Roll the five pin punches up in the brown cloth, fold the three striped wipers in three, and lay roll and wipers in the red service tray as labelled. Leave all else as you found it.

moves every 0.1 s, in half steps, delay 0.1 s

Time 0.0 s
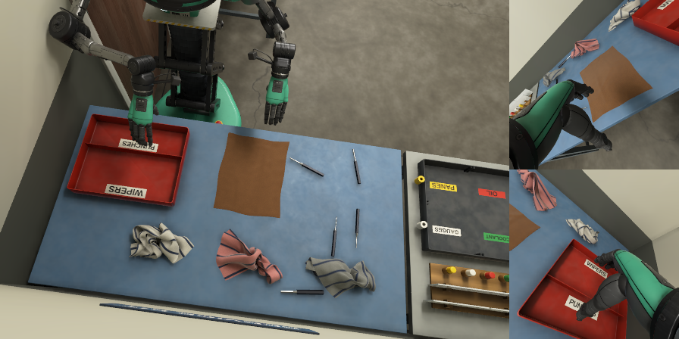C569 R432766384500600501488501401096t515488623i521606624m504606625r487607622l472604602e364734454 L533778415500600501512499599096t515512623i521394624m504394625r487393622l472396602e539771510

hold
B500501499
B499505496
B499509492
B498514488
B498519485
B497525481
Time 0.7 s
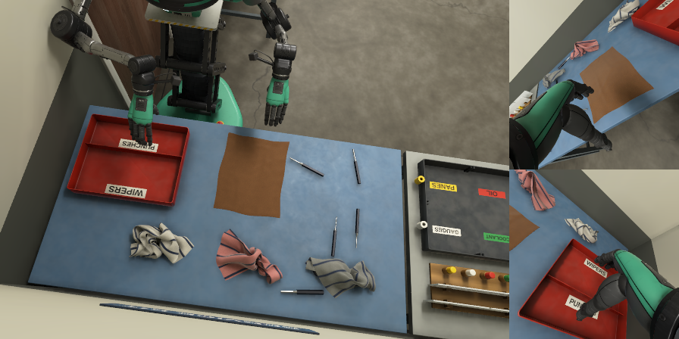C569 R432766384500600500486501401096t515488623i521606624m504606625r487607622l472604602e366734455 L534778413500600501514499599096t515512623i521394624m504394625r487393622l472396602e542771508

B497529477
B496532473
B496536470
B495540468
B495544465
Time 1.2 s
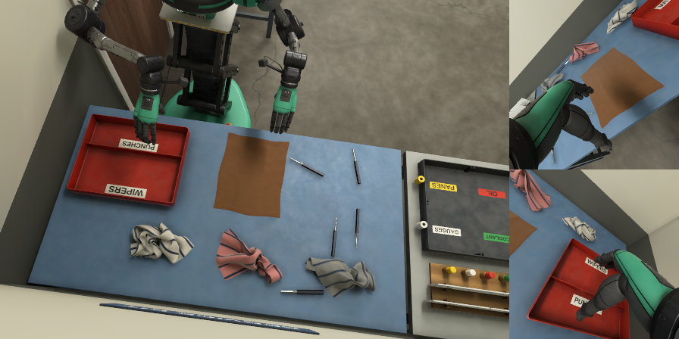C569 R437766385500600501477501403096t515488623i521606624m504606625r487607622l472604602e377734462 L540778405500600501523499597096t515512623i521394624m504394625r487393622l472396602e556771499

B495546462
B495549460
B495551458
B495554457
B494555455
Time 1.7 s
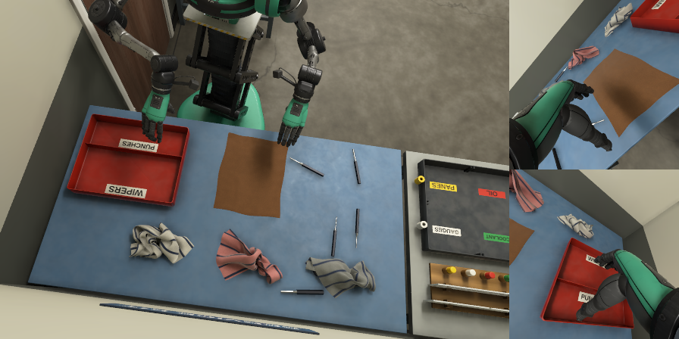C569 R443766387500600500464500407096t515488623i521606624m504606625r487607622l472604602e394734471 L548778392500600501536499593096t515512623i521394624m504394625r487393622l472396602e577771483

B494556455
B494557454
B495557454
B495557453
B495556454
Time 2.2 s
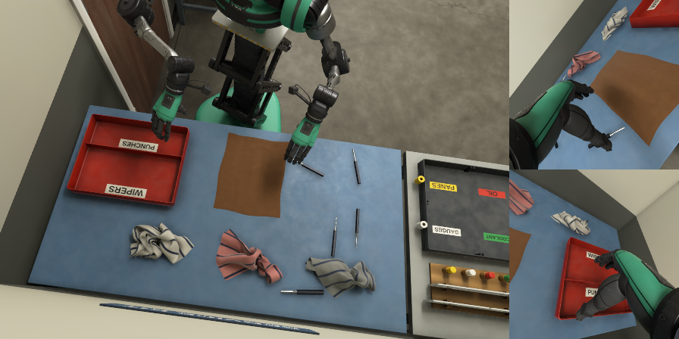C569 R452766387500600500448500415096t515488623i521606624m504606625r487607622l472604602e421734479 L556778374500600501552499585096t515512623i521394624m504394625r487393622l472396602e603771455

B494555455
B494553457
B494552458
B495550460
B495547462
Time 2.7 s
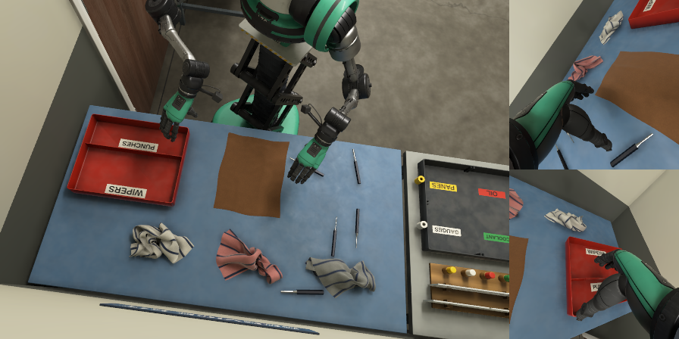C569 R459766386500600500436500423096t515488623i521606624m504606625r487607622l472604602e439734481 L560778358500600501564499577096t515512623i521394624m504394625r487393622l472396602e617771434

B496544464
B496540467
B496537470
B496533473
B496529476
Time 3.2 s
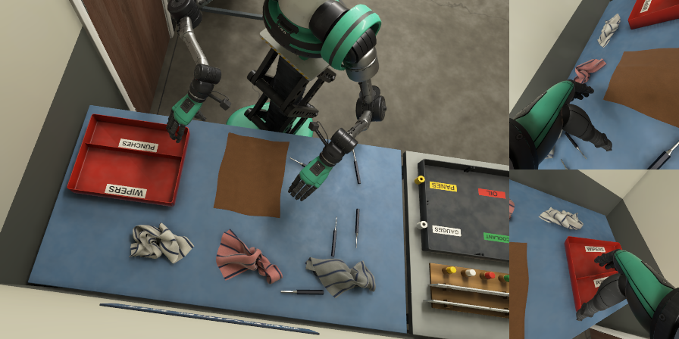C569 R465766384500600500426501432096t515488623i521606624m504606625r487607622l472604602e460734481 L562778342500600501574499567096t515512623i521394624m504394625r487393622l472396602e629771409

B497524480
B497519484
B498515488
B499510492
B500505496
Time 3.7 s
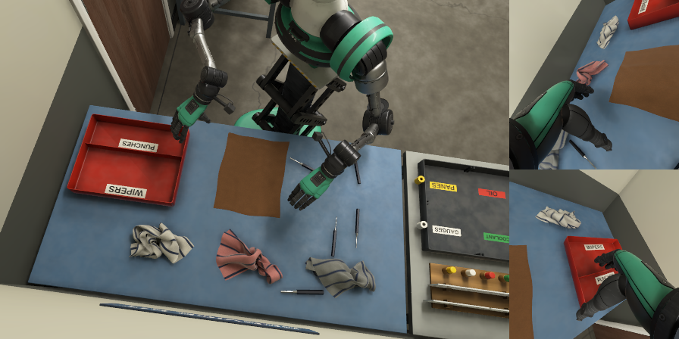C569 R468766383500600500423501437096t515488623i521606624m504606625r487607622l472604602e467734480 L562778335500600501578499563096t515512623i521394624m504394625r487393622l472396602e632771400

hold
hold
hold
hold
hold
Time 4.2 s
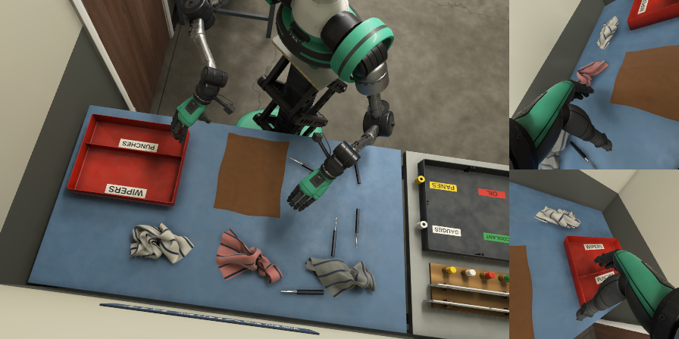C569 R467766383500600500422501437096t515488623i521606624m504606625r487607622l472604602e468734480 L561778335501600501578499562096t515512623i521394624m504394625r487393622l472396602e632771399

hold
Lr500503501
Li501500500m501500500r500525500l501510505
Li502500500m502500500r501555484l504540505
Li502500500r502558458l507562483
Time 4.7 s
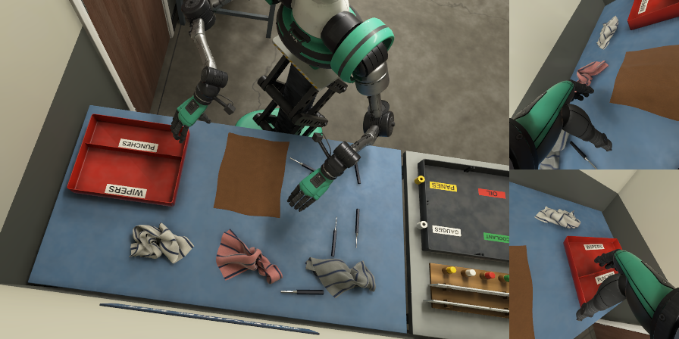C569 R468766383500600500422501437096t515488623i521606624m504606625r487607622l472604602e468734480 L561778335501600501578499562096t515512623i521394624m504394625r487402623l472398604e632771399

Lr502536448l506550456
Lr501511463l503522457
Ll500501478
Ll500500494
L503500499t500499500i500501500m500501500l501500498
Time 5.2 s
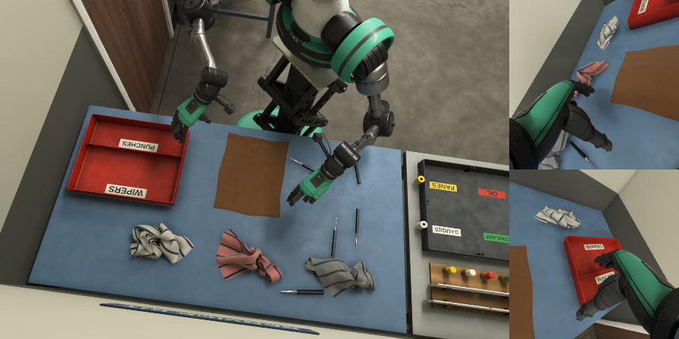C569 R468766383500600500422501437096t515488623i521606624m504606625r487607622l472604602e468734480 L561778335501600501578499562096t515512623i523394624m506394625r490460567l479461564e632771399

L513500488500504500500l501500498
L526500473500510500500t500497501i500504501m500503500l500499497
L546502454500518500500t500494502i500504501m500501500
L561506441500526500500t500488503i500507502m500504501r500500498l500500497
L568508433500530500500t500494500i501505500m500505500r501500500l501500499
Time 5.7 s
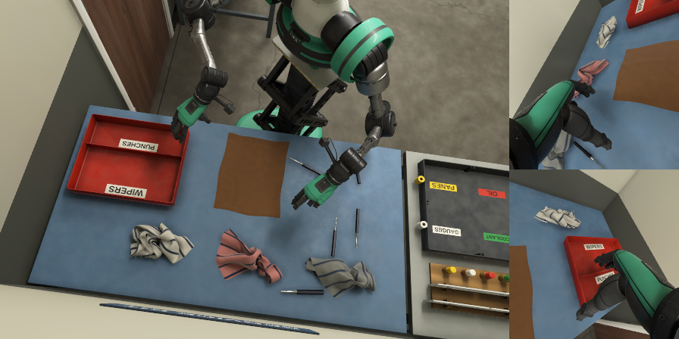C569 R468766383500600500422501437096t515488623i521606624m504606625r487607622l472604602e468734480 L566778330501600501582499557096t515509624i523398625m506396625r490460566l478461560e634770397

L566512432500530500500i501504500m500508500
L562516437499530502500t500501499i500502500m500509500r500500501
L556520443499532502500t500497500i500504500
L551522450498532499500t500495500m501505500
L546524453498530499500t500493500i500506500m501507500
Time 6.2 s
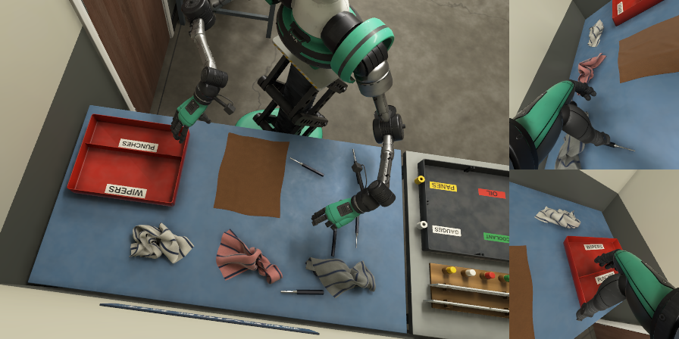C569 R468766383500600500422501437096t515488623i521606624m504606625r487607622l472604602e468734480 L583782313500600501595500532081t515502625i524405626m506407626r490460566l479461559e637763389

L540530459498530499500t500490500i500509500m500505500
L536534464498530499500t500489500i500510500m500507500
L530536470498532499500t500491500i500509500
L524536474500532500500t500496500i500504500m500507500
L517540481500530500500t500498500i500505500m500505500
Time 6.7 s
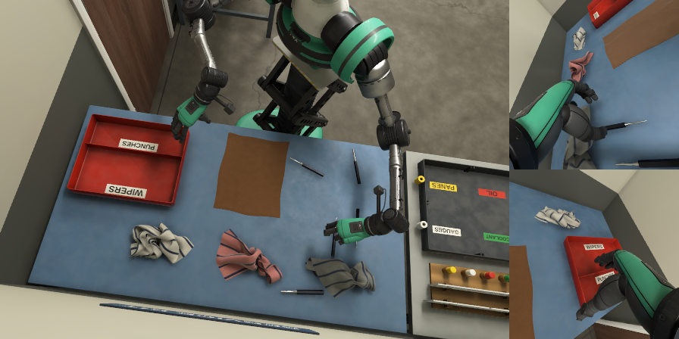C569 R468766383500600500422501437096t515488623i521606624m504606625r487607622l472604602e468734480 L594790303500600500600500505056t515488625i524418626m506416626r490460566l479461559e637757379

L513542486498528499500t500495500i500506500m500506500
L508548494498524499500t500497500m500506500
L503548497498518499500t500496500i500505500m500506500
L500542500500510500500t500496500
L500532500t500499499i500502499m500502499
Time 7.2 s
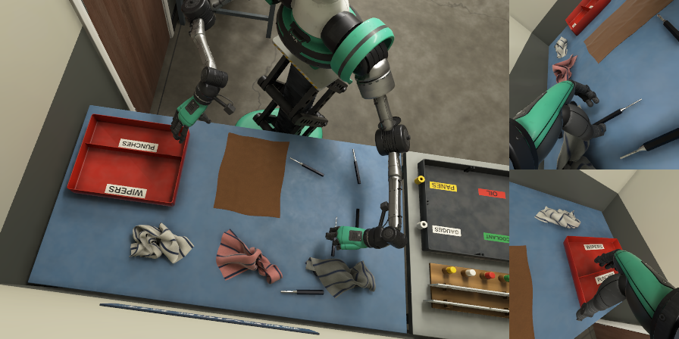C569 R468766383500600500422501437096t515488623i521606624m504606625r487607622l472604602e468734480 L597803300500600500598500481041t515482625i524427626m506426626r490460566l479461559e632753372

Lt500492499i500504499m500505499r500499499l500500499
L500506500t500498500i500499500m500501500r500499500l500500501
Li500499500l500500501
hold
L498500499t500498500i500502500m500501500
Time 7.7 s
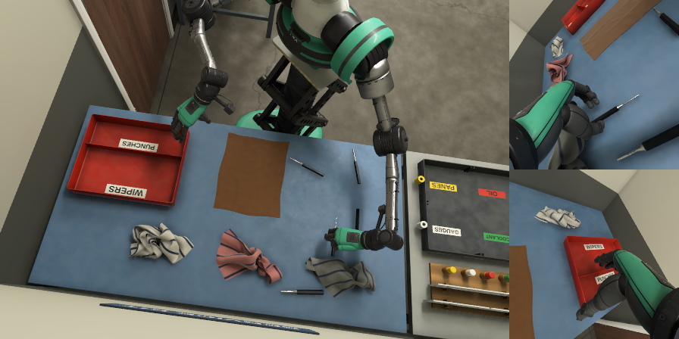C569 R468766383500600500422501437096t515488623i521606624m504606625r487607622l472604602e468734480 L597807300500600500598500481035t515478624i524428625m506428625r490459566l479461560e631754372

L499512497t500495499m500503499r500500499l500500499
L499524496498498499500t500498500m500503500r500501500
L499530496t500498500m500501500
L499526496t501489498i499506499m500505499r500500498l500500499
L499516497500498500500t500499500i500502500m500502500r500499500l500500501
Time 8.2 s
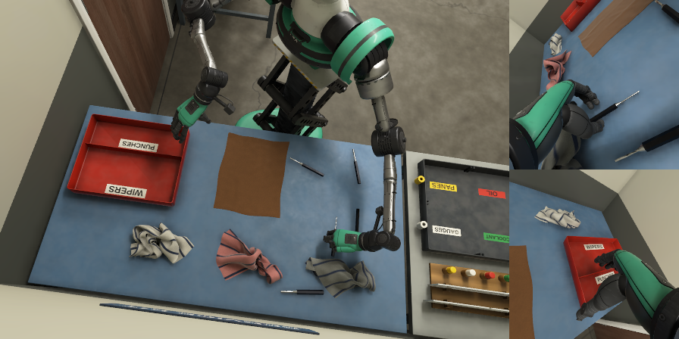C569 R468766383500600500422501437096t515488623i521606624m504606625r487607622l472604602e468734480 L597811299500600500598500481029t515475624i524430625m506431625r490460566l478461559e630754372

Lt500495499i500503499m500504499r500499500l501500500
Lt499504501i501499501m500499501r500500501l501500501
hold
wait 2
L500502500t500501500
L500504500
